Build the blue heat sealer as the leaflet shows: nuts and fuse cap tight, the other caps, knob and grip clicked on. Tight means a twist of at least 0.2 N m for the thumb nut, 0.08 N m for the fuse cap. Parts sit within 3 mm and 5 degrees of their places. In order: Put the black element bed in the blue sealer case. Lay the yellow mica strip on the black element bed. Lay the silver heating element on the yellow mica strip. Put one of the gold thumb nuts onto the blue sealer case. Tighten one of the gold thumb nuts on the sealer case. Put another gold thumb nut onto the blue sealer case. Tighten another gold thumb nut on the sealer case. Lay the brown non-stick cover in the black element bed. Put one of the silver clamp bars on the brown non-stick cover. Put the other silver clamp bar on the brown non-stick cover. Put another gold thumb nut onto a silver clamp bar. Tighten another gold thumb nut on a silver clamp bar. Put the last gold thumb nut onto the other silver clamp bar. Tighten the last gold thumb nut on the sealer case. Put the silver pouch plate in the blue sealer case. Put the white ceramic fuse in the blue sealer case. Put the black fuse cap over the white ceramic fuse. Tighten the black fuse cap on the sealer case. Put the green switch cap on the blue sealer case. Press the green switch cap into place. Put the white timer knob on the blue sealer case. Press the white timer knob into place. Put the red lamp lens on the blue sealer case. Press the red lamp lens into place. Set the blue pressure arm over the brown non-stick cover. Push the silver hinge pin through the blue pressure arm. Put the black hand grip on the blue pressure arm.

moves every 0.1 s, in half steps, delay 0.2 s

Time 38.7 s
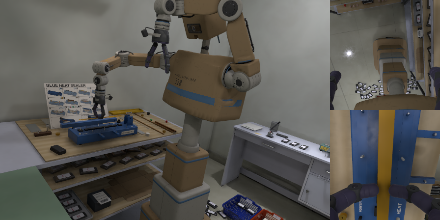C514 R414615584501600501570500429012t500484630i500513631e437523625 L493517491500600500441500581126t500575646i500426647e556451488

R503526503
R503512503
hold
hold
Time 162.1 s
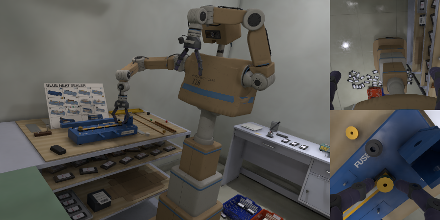C514 R443623613500600500600500496030t500476646i500523646e460528657 L529517520500600500432500573126t500575646i500426647e593451525

hold
R504500500500504500500i500496500
R504500500500506500500t500504500i500496500
R502498499500508500500t500499500i500496500
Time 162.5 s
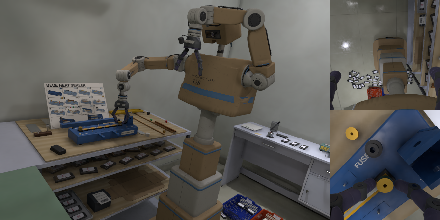C514 R443623613500600500600500495024t500480645i500520646e460528657 L529517520500600500432500573126t500575646i500426647e593451525

R502496499500518500500i500496500
R504496500500550500500t500503499i500494498
R504498500500584500500t500511497i500484494
R502498499500600500500t500518493i500476488e499504494
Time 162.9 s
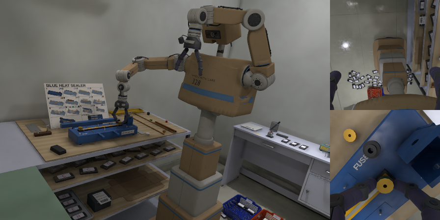C514 R443624613500600500598500483023t500479646i500518647e460529657 L529517520500600500432500573126t500575646i500426647e593451525

R504496498500606500500t500519492i500473487
R503496497500606500500t500519492i500473487
R504496498500606500500
R502496499501604502500
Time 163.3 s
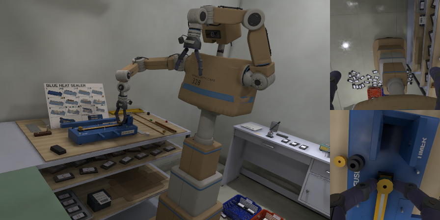C514 R443624613500600500562500421018t500482645i500516646e461530657 L529517520500600500432500573126t500575646i500426647e593450525

R502496499499600503500
R502496499498562501500
hold
R502496499500504500500
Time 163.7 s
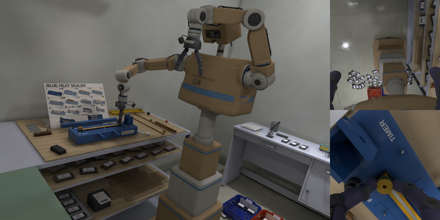C514 R443624613499600500495500400018t500482645i500516646e461531657 L529517520500600500432500573126t500575646i500426647e593450525

hold
hold
R504494498500496500500t500514495i500480492
R504492498500486500500t500505499i500493498
R503492501500450500500t500499500i500501500
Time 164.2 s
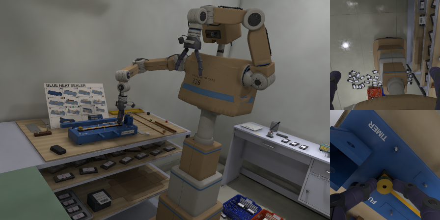C514 R443624613500600500491500400018t500482645i500516646e461531657 L529517520500600500432500573126t500575646i500426647e593450525

R503492501500412500500t500497500i500503500e496490495
R504494500500392500500t500497499i500504499e496488495
R504496500500388500500i500503500
R503496503500386500500i500502500
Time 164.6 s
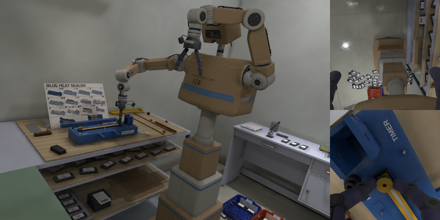C514 R443623613500600500534500406023t500479646i500519646e461530657 L529517520500600500432500573126t500575646i500426647e593451525

R503496503501388502500i500502500
R503496501501388502500i500502500
R503498501500398500500t500499501
R502496499500436500500i500502501
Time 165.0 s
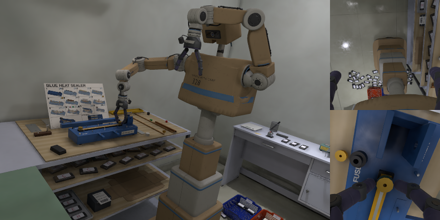C514 R443623613500600500593500463027t500478645i500521646e461528657 L529517520500600500432500573126t500575646i500426647e593451525

R504496498500476500500t500499501
Rt500499500
hold
hold
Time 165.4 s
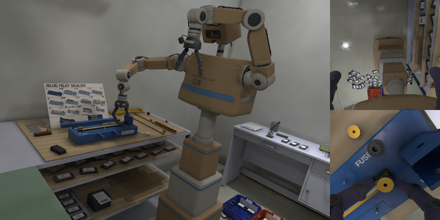C514 R443623613500600500600500501030t500477646i500523647e460528657 L529517520500600500432500573126t500575646i500426647e593451525

hold
R503498501t500505500i500495500
R503500501500502500500
R503500501500504500500i500494500
R504498500501504502500t500504500i500494500
R504498500501508502500t500499500i500498500
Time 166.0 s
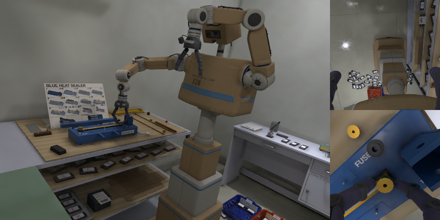C514 R443624613500600500600500500023t500480646i500520647e460528657 L529517520500600500432500573126t500575646i500426647e593451525

R504498500500518500500t500507498i500489496e498496495
R502498499500552500500t500514494i500480491
R502496499500588500500t500521491i500472486
R504496498500606500500t500519492
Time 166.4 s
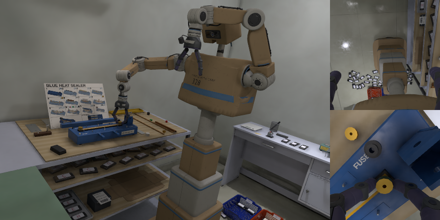C514 R443624613500600500599500488020t500481646i500517647e460528656 L529517520500600500432500573126t500575646i500426647e593451525

R504496498498608501500t500519492
R504496498498608501500
R504496498500610500500
R504496498500608500500
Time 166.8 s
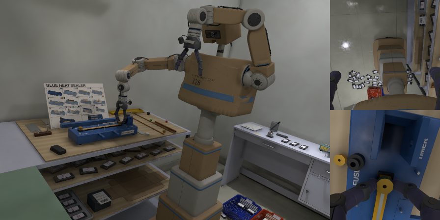C514 R443624613500600500564500423018t500482645i500516646e461530657 L529517520500600500432500573126t500575646i500426647e593451525

R504496498500600500500e498500496
R504496498500564500500
hold
hold
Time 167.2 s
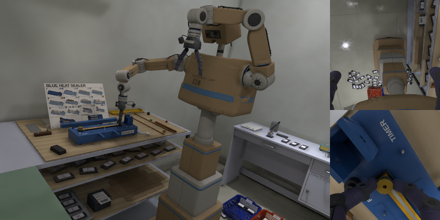C514 R443624613500600500495500400018t500482645i500516646e461531657 L529517520500600500432500573126t500575646i500426647e593451525

hold
R504494498500498500500t500510497i500486495
R504492498500488500500t500499500i500499500
R504492500500452500500t500498500i500502500
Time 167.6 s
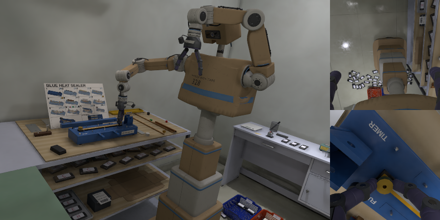C514 R443624613500600500491500400018t500482646i500516646e461531657 L529517520500600500432500573126t500575646i500426647e593451525

R503492501500412500500t500496500i500504500
R503494501500394500500i500504500
R503496501500392500500
R503496501500390500500i500503500
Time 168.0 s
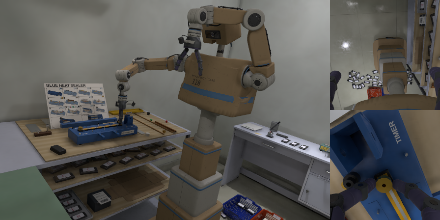C514 R443623613500600500543500410025t500478646i500520646e461530657 L529517520500600500432500573126t500575646i500426647e593451525

R503496503501392502500
R503496501501390502500t500499500i500502500
R503498501500398500500
R502496499500436500500i500501500
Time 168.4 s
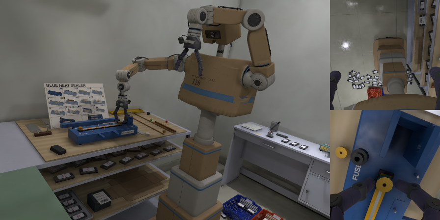C514 R443623613500600500595500469029t500477646i500522647e460529657 L529517520500600500432500573126t500575646i500426647e593451525

R503496501500476500500
hold
hold
hold
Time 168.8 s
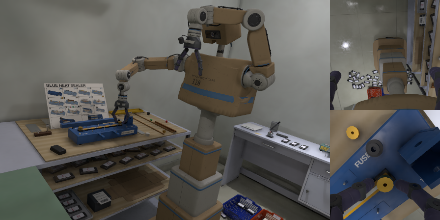C514 R443623613500600500600500497030t500476646i500523647e460528657 L529517520500600500432500573126t500575646i500426647e593451525

hold
R504498500500502500500t500505500i500495500
R504500500
R504500498500504500500t500505500i500495500
R504500498500506500500t500505500i500495500
R504498500500508500500t500499500i500495500
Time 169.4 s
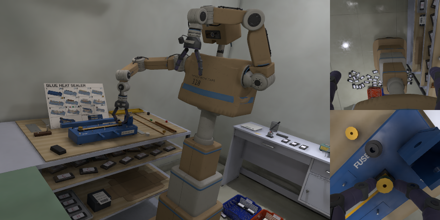C514 R443623613500600500600500496022t500480646i500519647e460529656 L529517520500600500432500573126t500575646i500426647e593451525

R504498500501518502500t500504498i500494498e498494496
R504498500501552502500t500512495i500484493
R502496499500584500500t500520492i500475488
R502496499498600501500t500521491i500474487
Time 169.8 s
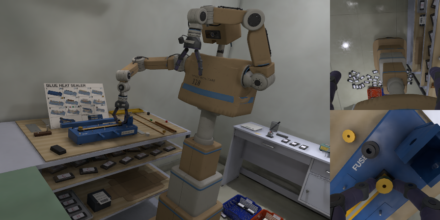C514 R443624613500600500597500476019t500481646i500517646e460528656 L529517520500600500432500573126t500575646i500426647e593451525

R504496498498606501500i500474487
R504496498500606500500i500473487
R504496498500606500500
R504496498500606500500
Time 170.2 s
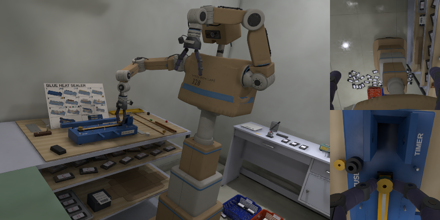C514 R443624613500600500555500416017t500482646i500516646e461530657 L529517520500600500432500573126t500575646i500426647e593451525

R504496498500598500500
R504496498500562500500
R504496498498522501500
R504496498498504501500
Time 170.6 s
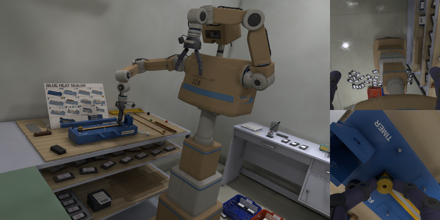C514 R443624613500600500492500400017t500482646i500516646e461532657 L529517520500600500432500573126t500575646i500426647e593451525

hold
Rt500515494i500480491
R504494498500496500500t500505499i500493498
R504492498500486500500t500499500i500501500
R504492500500452500500t500497500i500503500e496488495
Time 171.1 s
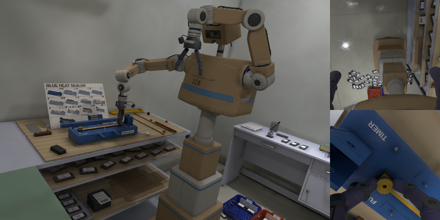C514 R443624613500600500490500400018t500482646i500516646e461532657 L529517520500600500432500573126t500575646i500426647e593451525

R504494500500414500500t500496499i500505500
R503494501500396500500
R503496501500390500500
R501496502501392502500
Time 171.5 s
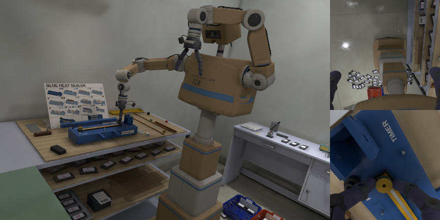C514 R443623612500600500533500406025t500478646i500520646e461530657 L529517520500600500432500573126t500575646i500426647e593451525

R503496501501394502500i500502500
R503496501500392500500
R503498501500398500500
R503496501501436502500
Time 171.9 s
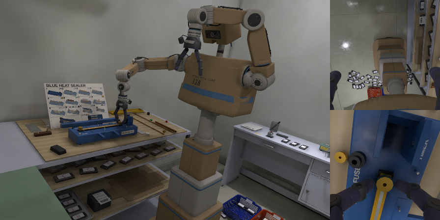C514 R443623613500600500591500458029t500477645i500522646e460529657 L529517520500600500432500573126t500575646i500426647e593451525

R504496500t500499501
R504496500500496500500
hold
hold
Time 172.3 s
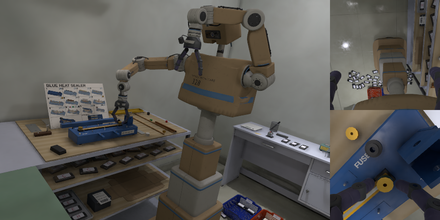C514 R443623613500600500600500495031t500476646i500523646e460528657 L529517520500600500432500573126t500575646i500426647e593451525

R503498501t500506500i500495500
R503500501500502500500
R504500500500504500500t500506500
R504500500500506500500t500506500i500495500
R504498500500508500500t500501499i500495500
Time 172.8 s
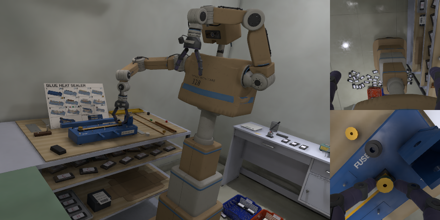C514 R443624613500600500600500494022t500481646i500519647e460528657 L529517520500600500432500573126t500575646i500426647e593451525

R504498500500518500500t500503499i500499500
R504498500500550500500t500510496i500489495
R504498498500586500500t500518493i500479490e499504494
R504498498500600500500t500522490i500472486
